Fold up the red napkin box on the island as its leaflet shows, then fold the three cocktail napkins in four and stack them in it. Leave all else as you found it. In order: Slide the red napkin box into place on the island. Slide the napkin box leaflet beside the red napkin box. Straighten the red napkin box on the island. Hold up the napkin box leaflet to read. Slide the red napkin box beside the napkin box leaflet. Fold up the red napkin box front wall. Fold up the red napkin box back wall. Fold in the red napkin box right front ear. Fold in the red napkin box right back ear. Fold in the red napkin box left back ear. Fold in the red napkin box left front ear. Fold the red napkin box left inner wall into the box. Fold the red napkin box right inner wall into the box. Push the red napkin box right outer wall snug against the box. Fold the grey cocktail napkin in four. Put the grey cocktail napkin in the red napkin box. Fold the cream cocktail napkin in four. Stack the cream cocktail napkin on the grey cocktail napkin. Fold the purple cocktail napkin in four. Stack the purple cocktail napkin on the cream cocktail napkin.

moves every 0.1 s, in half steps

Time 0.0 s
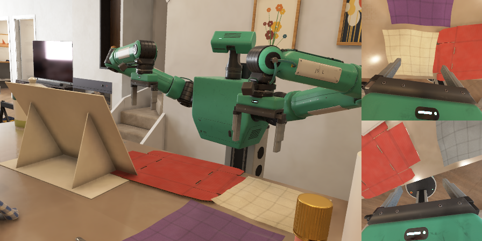C511 R466548545500600500429500570110e423505627 L552552442500600501428500570110e640511470

R501498503500500500460 L501498503
R506500496500498500460
R513504481500494500460
R520508469500492500465
R523510459500492500500
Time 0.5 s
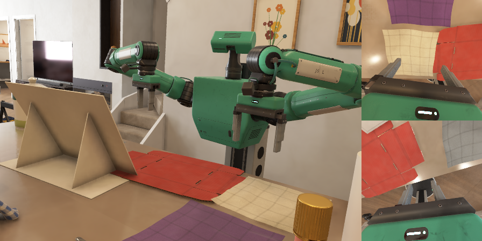C511 R469549540500600501426499567050e424505622 L552552442500600501428500570110e640511470

R526512456498494499500
R528514453498494499500
R529516449500492500500e521502442
R530520445500492500500e524502439 L499496504
R530526445497492501500
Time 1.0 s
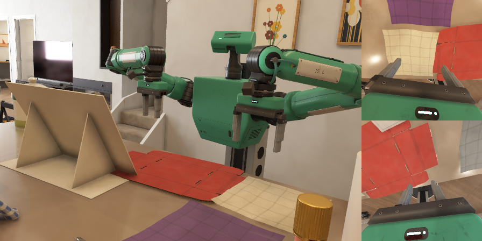C511 R477554526500600501422500562050e429505607 L552552442500600501428500570110e639511470

R531530443497492501500
R526534444498492499500
R526538444500492500500
R523544447500492500500
R522548450498492499500
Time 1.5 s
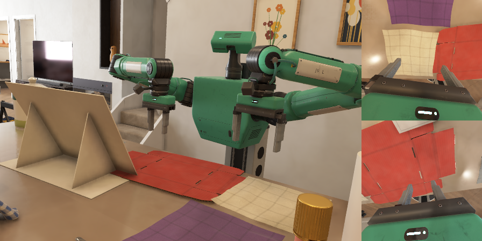C511 R484564510500600501417499556050e436511591 L552552442500600501428500570110e639511470

R516550455497492501500
R515554459497492501500
R510554465498492499500e518526466
R508556473498494499500e515528471
R503552480500494500500
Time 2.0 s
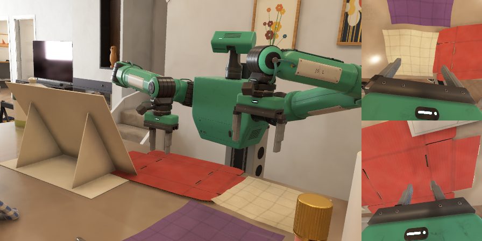C511 R487579500500600500413500550050e440518581 L552552442500600501428500570110e639511470

R503552486
R501544492498498499500
R499540496
R500528500
hold
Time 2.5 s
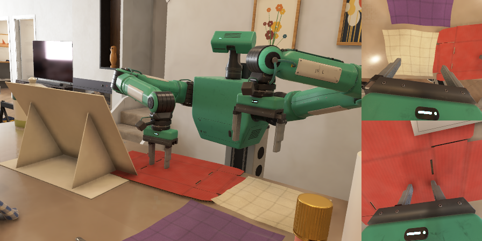C511 R487589498500600500413500549050e441525578 L552552442500600501428500570110e639511470

hold
hold
R501502503
R501504503500500500500
R501506503
R499498502
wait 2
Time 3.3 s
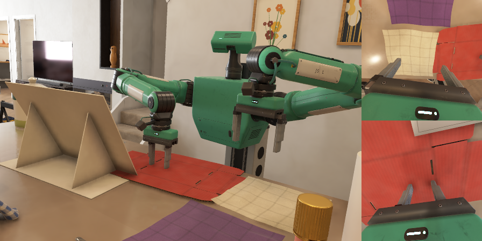C511 R487589498500600500413500549050e441525578 L552552442500600501428500570110e639511470

hold
hold
hold
R501498503
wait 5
R501502503
R501504503
hold
R501506504
R497506508
R495504513
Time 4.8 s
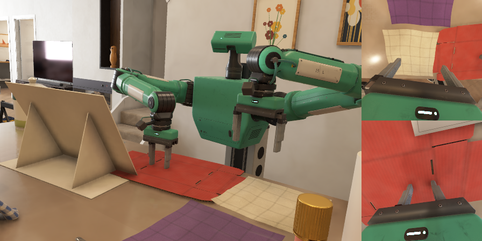C511 R487589498500600499413500549050e441525578 L552552442500600501428499570110e639511470

R493504519
R491504524
R490504528
R489504530
R489504530
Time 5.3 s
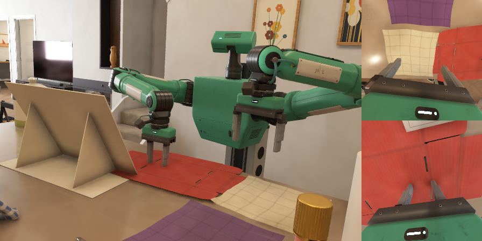C511 R485589503500600499413500549050e437525583 L552552442500600501428500570110e639511470

R487504531
R486504533
R486504533
R488504534
R486504533
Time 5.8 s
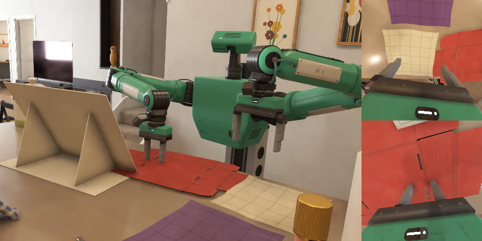C511 R481590511500600499413500548050e433524589 L552552442500600501428499570110e639511470

R487504529
R488504528
R491502526
R491502524
R493502521
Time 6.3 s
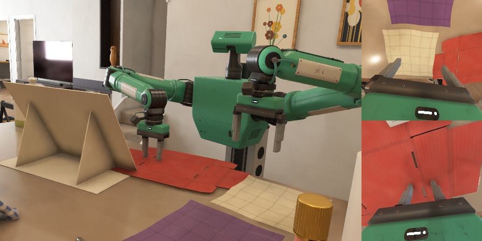C511 R479590517500600500413500549050e429524595 L552552442500600501428500570110e639511470

R495502515
R497504509
hold
hold
R496496505499500502500 L491500514500512500490
R494488504497500501540 L483502524500524500500
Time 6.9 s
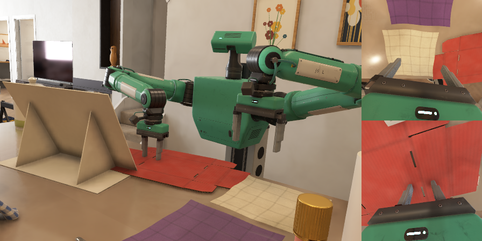C511 R478589518500600500413500548050e428524596 L551552443500600501430499572105e639511470

R491480501495500502540 L478502532500528500500
R488478498495500502540 L477504534500528500500
R482480498497500503533 L476506538500528500500
R476482496497500503500 L473508539500528500500
R473486497495500502500 L470508542498526499500e476488496
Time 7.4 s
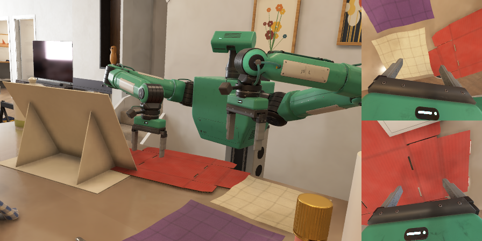C511 R474585517497600496412500548110e427522599 L545554451500600501451499587100e635510469

R469488497 L467510545498528499500e474488495
R467490497495500502500 L466510547500528500500e472488494
R466492494 L466514547502528501500e469492493
R466494494497500503500 L465516549500528500500e467494492
R465496496497500503500 L465516549500526500500e464492494
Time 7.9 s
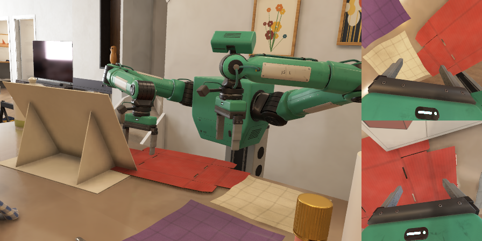C511 R465583515496600493413500548110e426521602 L535558463501600500476500597100e628507467

R463496495495500502500 L463516550500526500500e462492493
R462498495495500502500 L463520550499528502500e460492494
R462500493495500502500 L465522549499528502500
R464500494495500502500 L465524549500528500500
R464500494495500502500 L465526549500528500500
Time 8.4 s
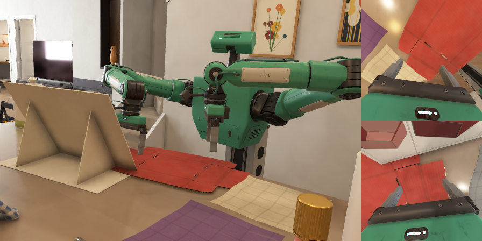C511 R455583513494599488412500548110e424523605 L526564476500600500501500600100e618505466

R464502494497500503500 L466526547500528500500
R465504492497500503500 L469528544502528501500e455500495
R467504490495500502500 L471532541500528500500e455500497
R469506493495500502500 L474532537500526500500e457504495
R470506494495500502500 L475534536500526500500e458510493
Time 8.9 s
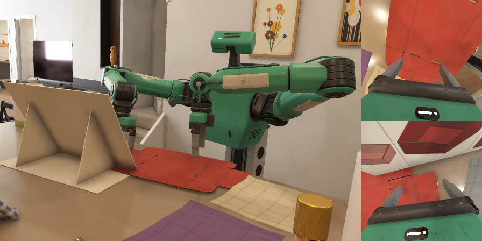C511 R446584510492598485412500548110e423524607 L517573487501600500527500596100e606505465

R474506491495500502500 L478534531499526502500e462512495
R476508489497500503500 L482536527499524502500e468514495
R480508491 L486536522500516500500e470514496
R482508491 L490536517e474514495
R486510493 L494532511e480514495
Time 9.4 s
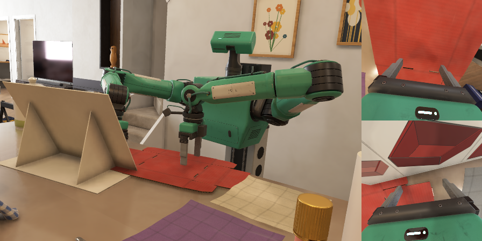C511 R440587507490598483412500548110e422526607 L512583493500600500543500590100e598508463

R492510493 L497526508e487512495
R495504496 L501516504e492508497
L501504503
hold
hold
hold
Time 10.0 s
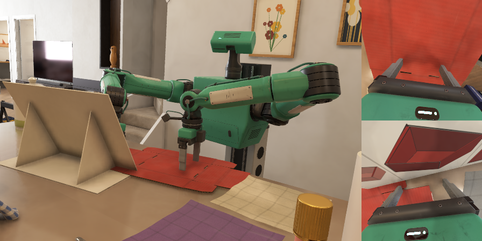C511 R438588506490598483412500548110e423527606 L512586494500600500543500591100e597510463

hold
R501498503
R503496503 L501496503
hold
R501498503 L501498503
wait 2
L501500503
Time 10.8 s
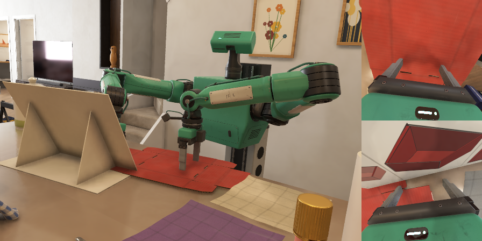C511 R438588506490598483412500548110e423527606 L512586494500600500542500591100e597509463

L501504503
L501506503
L501508503
L501508503
L500508500502498501500
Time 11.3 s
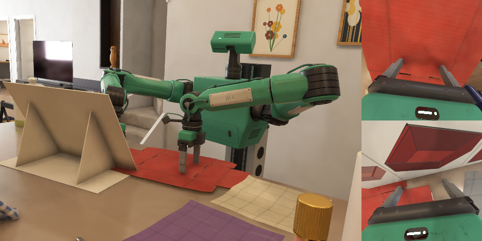C511 R438588506490598483412500548110e423527606 L512589494500600500542500591100e596510463

L500508500
L501508503499500502500
L501508503
L501498503500500500500
hold
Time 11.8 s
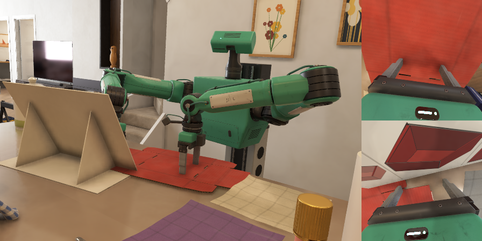C511 R438588506490598483412500548110e423527606 L512589494500600500542500591100e597511462

hold
hold
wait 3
L501504503
L501508503
L501510503
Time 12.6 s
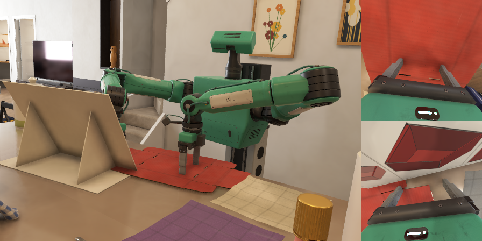C511 R438588506490598483412500548110e423527606 L512590494499600500542501591100e597512462

L501512503
hold
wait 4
R500498500
R498498495
R496498492
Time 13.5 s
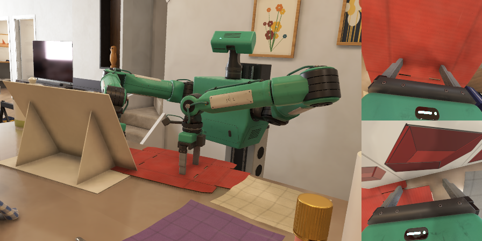C511 R438588505490598483412500548110e423527605 L512590494500600500542500591100e596512462

R496496492
R496496492
R497496490498500499500
R497498490
R495498490
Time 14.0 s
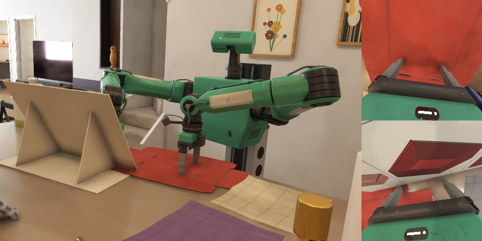C511 R437588503490598482412500548110e424527604 L512590494500600500542500591100e596512462

R497498490
R498498489
R496500488
R494502487
R496504486
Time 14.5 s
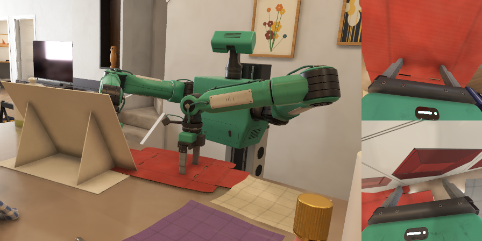C511 R437587500491598482412501547110e425528601 L512590494499600500541501591100e596512462

R497504484
R496504486
R496504486
R496504486
R496502486
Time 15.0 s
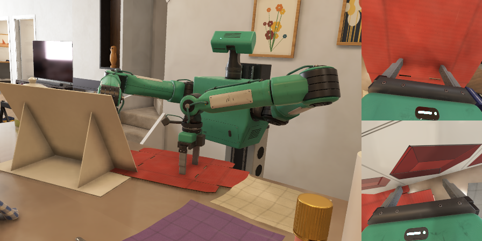C511 R437587497491598482412501547110e426528598 L512590494499600500540501592100e596512462

R496502488
R495504485
R495504485
R494504487
R494504487
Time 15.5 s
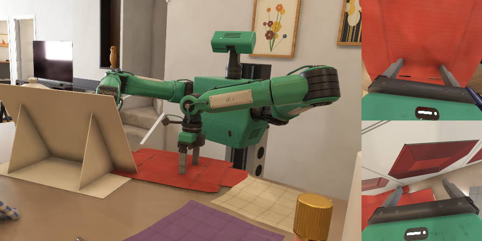C511 R436587494492598482412501547110e427529596 L512590494499600499540501592100e596512462

R495504485
R495502485
R495502490
R494504494
hold
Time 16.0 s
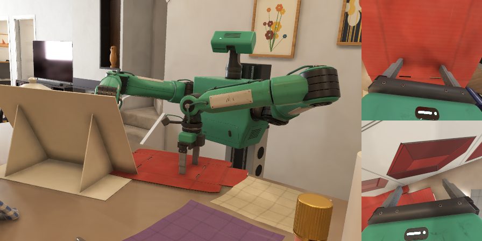C511 R436587492492598482411501546110e429529594 L512590494499600500540501592100e596512462

hold
L503514503
L503518503
L503524503
L503530503
L503534503
L503538503
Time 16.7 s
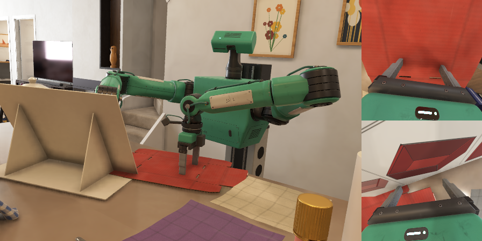C511 R436587492491598482412501547110e429529593 L512590494499600500540500592100e596512462

R495504496 L503538503
L503538503
L503540503
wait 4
R494504494
hold
R494504492
R493504491
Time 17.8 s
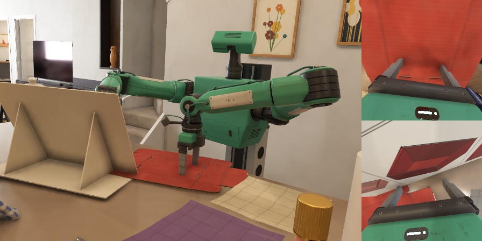C511 R436587492492598482411501546110e429529593 L512590494500600500540500592100e596513462

R493504491
R493504491
hold
R493506489
R493506489
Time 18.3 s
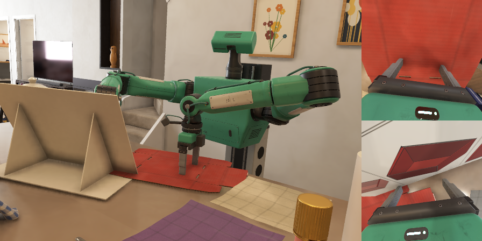C511 R436587491492598482411501546110e429529592 L512590494499600500540500592100e596513462

R491506488
R491506488
hold
hold
hold
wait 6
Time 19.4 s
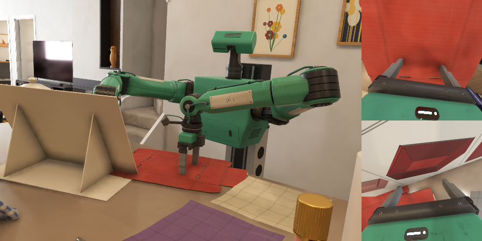C511 R436586491492598482411501545110e430529592 L512590494499600500539500592100e596513462

R496506494501504503500
R497506497501500503460
R497506501504498501460
R498506506504496501460
R504500508504494499460
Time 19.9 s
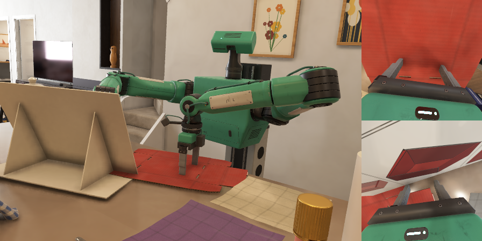C511 R436587491493598484409500542055e430530592 L512590494500600500539500592100e596512462

R505498510504494499460
R506498506504492499460
R506500502504492499475
R506502496505490498500
R505502493505490498500
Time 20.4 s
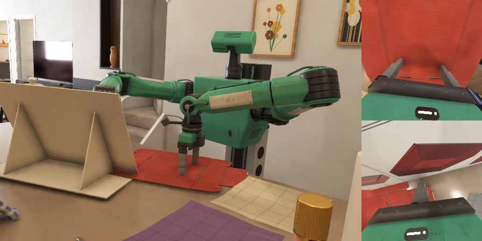C511 R437587492495599488406500534000e430530591 L512590494499600500539500592100e596512462

R503504492503492499500
R502504494503492499500
R501506496
R501504496
R499504497
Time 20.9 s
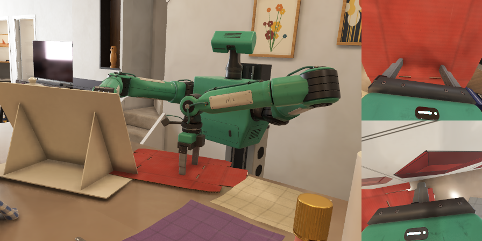C511 R438588490496599489405500530000e432530589 L512590494499600500539500592100e596512462

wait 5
R498502499
hold
R498502499
hold
hold
L503538503
L503530503
L503522503
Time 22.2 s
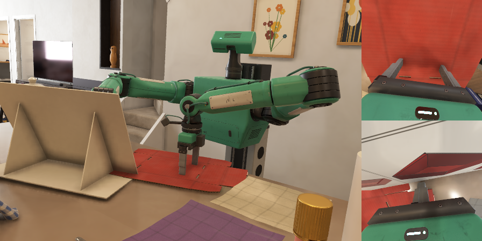C511 R437588490496599489405500530000e432531588 L512590494500600500540500592100e596512462

L503516503
L503512503
L503510503
hold
hold
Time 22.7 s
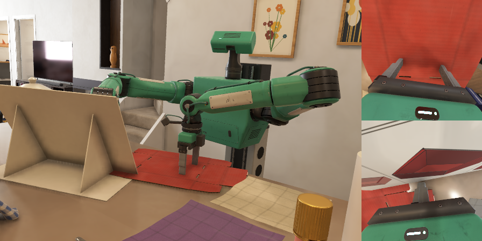C511 R437588490496599489405500530000e432531588 L512590494499600500540500592100e596512462

L503510503
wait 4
R501504503
R501506503
R501506503
R501504503
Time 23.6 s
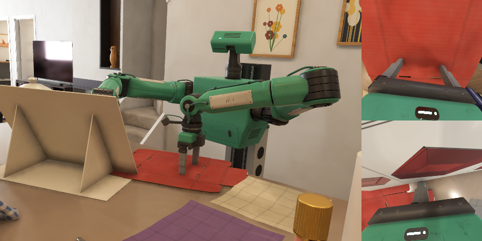C511 R437589490496599490405500530000e432531589 L512590494499600500540500591100e596512462

R501504503
R501506503
R501506503
R501506503
R499498502
